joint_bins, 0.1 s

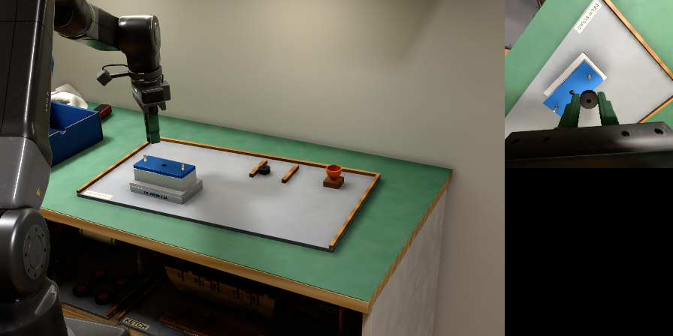R joints -12 49 64 0 66 -117, 667 61 132, 1 0 -100, 78 63 1, 27. Torso joints 467. Camera -561 -582 720, 85 29 -44, 30 -95 -4

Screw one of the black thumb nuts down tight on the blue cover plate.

126 129 131 127 124 126 39 128
